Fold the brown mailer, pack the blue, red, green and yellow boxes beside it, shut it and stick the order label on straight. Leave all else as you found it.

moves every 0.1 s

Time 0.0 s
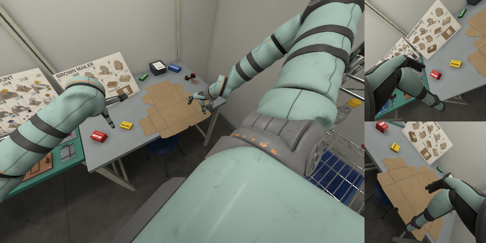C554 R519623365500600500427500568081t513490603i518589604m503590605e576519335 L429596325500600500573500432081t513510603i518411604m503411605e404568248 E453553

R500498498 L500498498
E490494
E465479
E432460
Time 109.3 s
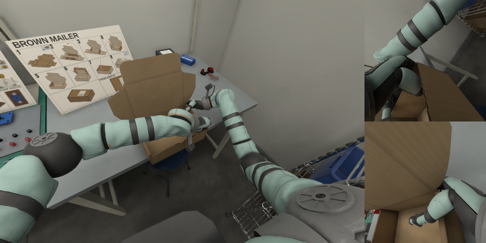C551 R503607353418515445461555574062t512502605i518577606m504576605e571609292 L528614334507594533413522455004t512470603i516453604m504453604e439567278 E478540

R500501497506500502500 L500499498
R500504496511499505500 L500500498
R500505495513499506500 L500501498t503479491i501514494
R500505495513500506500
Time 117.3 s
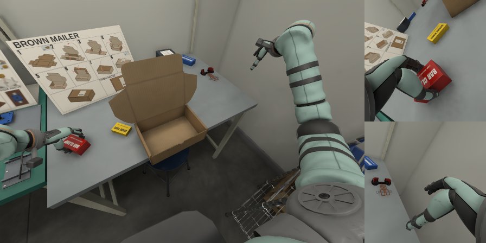C551 R585564396486593533538474589079t513494604i518585605m503585605e604571303 L406618312502600505465505407044t513488605i517431606m504430605e372552223 E478540

Lt502471492i500522495
hold
hold
hold
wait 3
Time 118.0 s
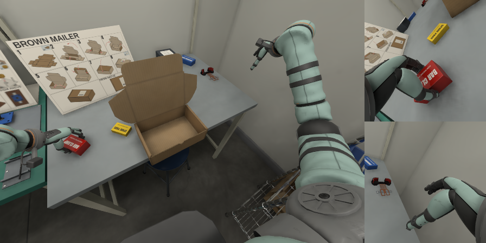C551 R585564396486593533538474589079t513494604i518585605m503585605e603571303 L406618312502600505465505407044t513489605i518432605m503432605e372552223 E478540

L500497499
L500489499
L500478499
L500469498
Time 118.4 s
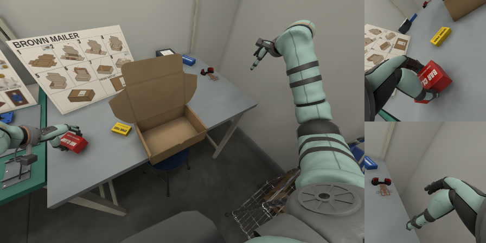C551 R585564396486593533538474589079t513494604i518585605m503585605e604571303 L406613312502600505465505407044t513489605i518433605m503432605e372550222 E478540

L501463498
L501462499
L500463499
L500470499
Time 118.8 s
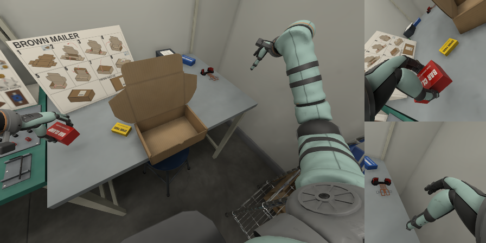C551 R585564396486593533538474589079t513494604i518585605m503585605e603571303 L406596312502600505465505407044t513489605i518433605m503432605e371542220 E478540

L500478499
L500488499
L500495499
hold
hold
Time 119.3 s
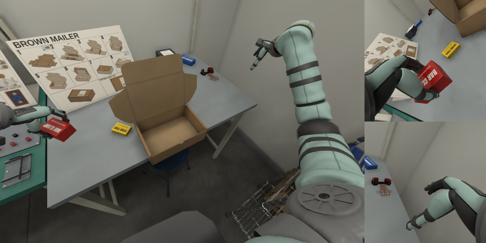C551 R585564396486593533538474589079t513494604i518585605m503585605e604571303 L406592312502600505465505407044t513489605i518433605m503432605e371540220 E478540

L514499498500502500500
L530499497500505500500
L542498496500507500500
L550498495500509500500e505501521
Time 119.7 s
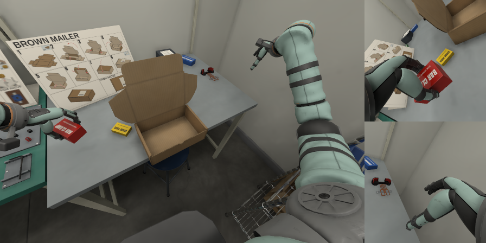C551 R585564396486593533538474589079t513494604i518585605m503585605e604571303 L417592311502600504459505409044t513489605i518433605m503432605e372541224 E478540

L553498495500510500500
L553498495500510499500
L553498495500509499500
L552498495500509500500
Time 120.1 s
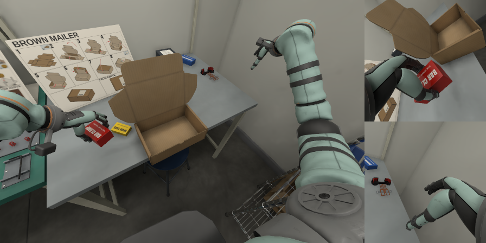C551 R585564396486593533538474589079t513494604i518585605m503585605e603571302 L438592310503600504447505415044t513489605i518433605m503432605e376542235 E478540

L552498497500510500500
L552498501500510499500
L551498506500509499500
L550498511501509499500
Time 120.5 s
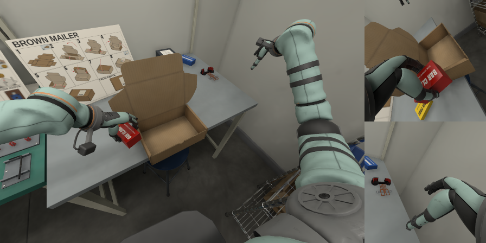C551 R585564396486593533538474589079t513494604i518585605m503585605e603571302 L464592311503600503434504425044t513489605i518433605m503432605e385544252 E478540

L549498516501510499500
L547498520501510500500
L546498523501509500500
L545498525501509499500
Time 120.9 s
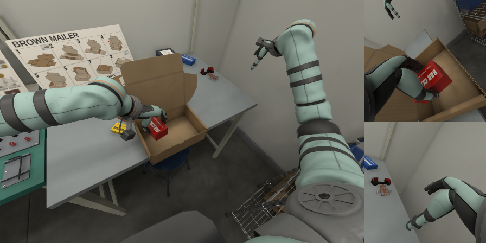C551 R585564395486593533538474589079t513494604i518585605m503585605e603571302 L486592320503600502424504435044t513489605i518433605m503432605e402546268 E478540

L544498525501509499500
L543499525501509499500
L538506522501508499500
L530515517501506499500
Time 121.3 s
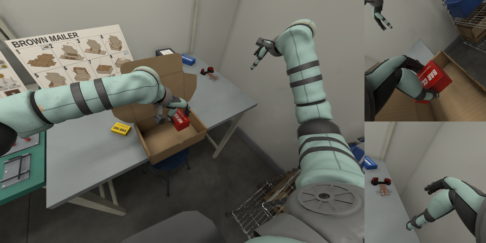C551 R585564395486593533538474589079t513494604i518585605m503585605e603571302 L505594330504600501416504447044t513489605i518433605m503432605e422550278 E478540

L516527509
L503537503
L498537500
L498532499501500500500
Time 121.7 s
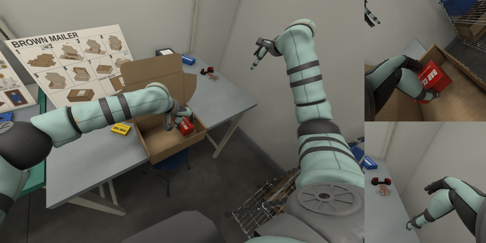C551 R585564395486593533538474589079t513494604i518585605m503585605e603571302 L509607333505600502414505449044t513489605i518433605m503432605e428560278 E478540

L499524499e505513498
L500515498t502476495i499515498m500508499
L499507498t500492499i500505499m500503499
Lt500501500i500499500m500499500
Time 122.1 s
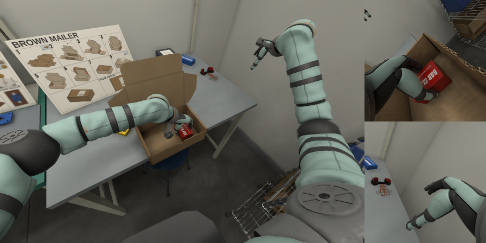C551 R585564395486593533538474589079t513494604i518585605m503585605e603571302 L509617333504600502414505449045t513490605i518432605m503432606e429564278 E478540

Lt500501500i500499500m500499500
Lt500502500i500499500m500498500
Lt500502500i500498500m500498500
Lt500506500i500495500m500495500
Lt500510500i500489500m500490500
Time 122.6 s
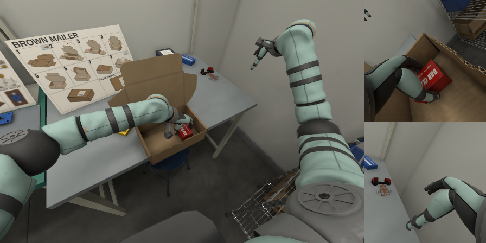C551 R585564395486593533538474589079t513494604i518585605m503585605e603571302 L509617333504600502414505449053t513493605i518428605m503428605e429564277 E478540

Lt500508500i500492500m500493500
Lt500504500i500497500
hold
Lt500499500
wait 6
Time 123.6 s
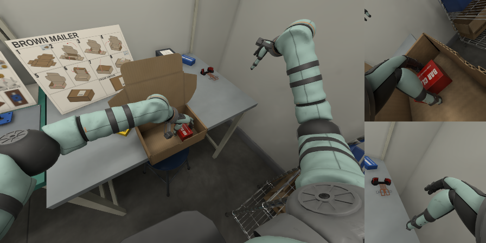C551 R585564395486593533538474589079t513494604i518585605m503585605e603571302 L509617333504600502414505449066t513500605i518421605m503421605e429564278 E478540

L499485499
L499469499
L499458498
L498452497
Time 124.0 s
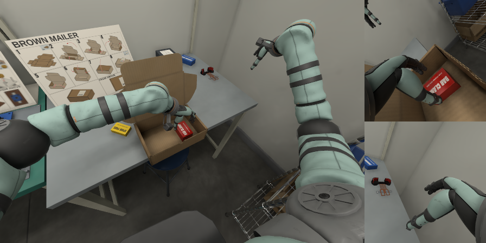C551 R585564395486593533538474589079t513494604i518585605m503585605e603571302 L509603333504600502414505449066t513500605i518421605m503421605e427558278 E478540

L488457492500497499500
L477469485499495499500
L466482479499493499500
L457493475498491499500t500501500
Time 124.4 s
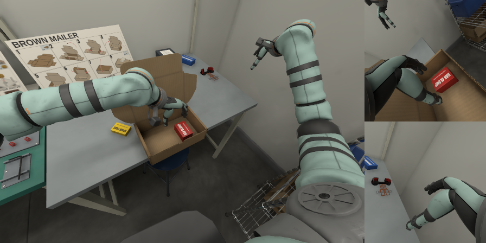C551 R585564395486593533538474589079t513494604i518585605m503585605e603571302 L497592327506600503419506441066t513500605i518421605m503421605e415548275 E478540

L454498473498490498500
L455499472498490498500i500499500
L455499472498491499500
L455499473498491499500m500499500
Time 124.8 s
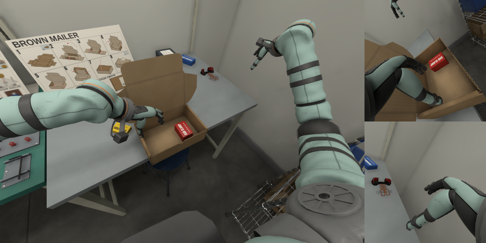C551 R585564395486593533538474589079t513494604i518585605m503585605e603571302 L480591316508600502428507431067t513501605i518421605m503421605e396547263 E478540

L455499473497490499500
L454499473497490499500t500501500
L454499473498490499500
L454499476498490499500i500499500m500499500e473490455
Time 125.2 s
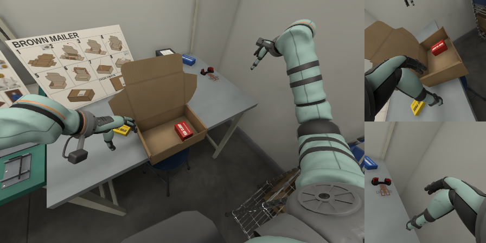C551 R585564396486593533538474589079t513494604i518585605m503585605e603571302 L460591305510600501439507421069t513502605i518420605m503420605e380544245 E478540

L452499487498489498500
L452500500498487498500
L459501519498487498500
L468500535498488499500
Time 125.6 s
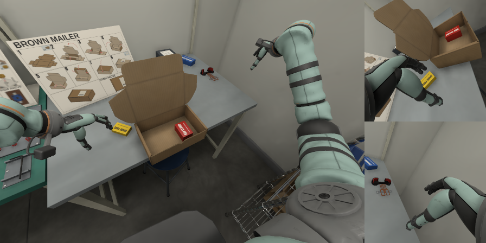C551 R585564396486593533538474589079t513494604i518585605m503585605e603571303 L439591309514599501457507410070t513502605i518419605m503420605e374542232 E478540

L475500543498489499500
L480500544499490499500
L485500536500492499500
L489499526500494500500
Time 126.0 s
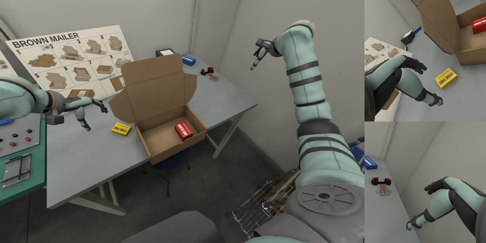C551 R585564396486593533538474589079t513494604i518585605m503585605e603571302 L431592325515599500470505405070t513502605i518419605m503419605e378544239 E478540

L494499513
L498499503
L500499499501499500500
hold
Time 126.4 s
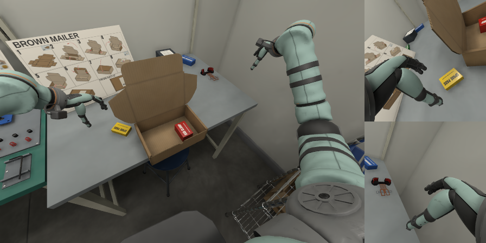C551 R585564396486593533538474589079t513494604i518585605m503585605e603571302 L430592328515599501472505404070t513502605i518419605m503419605e379544242 E478540

hold
L507510503
L515524506t500501500
L521534509500501500500t500500499
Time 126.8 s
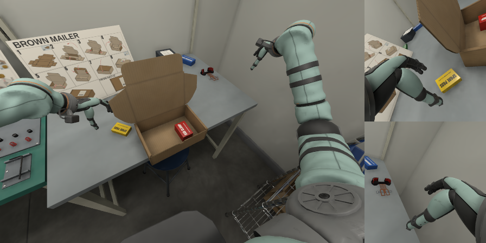C551 R585564396486593533538474589079t513494604i518585605m503585605e603571303 L433597330515599501472505404070t513502605i518419605m503419605e380548245 E478540

L524539510t500498500i500502500m500501500
L520538507t500493501i499505501m500502500
L513534503t500497500i500502500
L506525501t500497500i500502500m500501500e507514506
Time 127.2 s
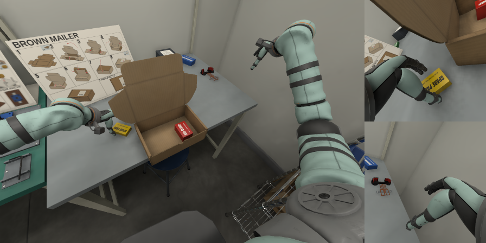C551 R585564396486593533538474589079t513494604i518585605m503585605e603571302 L442616333515599500471504404063t513498605i518423606m503421605e386558251 E478540

L501516499t500487500i500508500m500504500
L499507499t500499500i499500500m500501500
L500501499t500503500i500498500m500501500
hold
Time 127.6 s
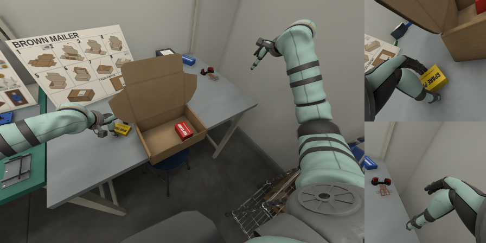C551 R585564396486593533538474589079t513494604i518585605m503585605e603571302 L442619334515599500471505404059t513496605i517424606m503423605e387560252 E478540

Lt500499500i500501500m500503500
Lt500492500i500508500m500508500
Lt500491500i500510500m500512500
Lt500491500i500509500m500512500
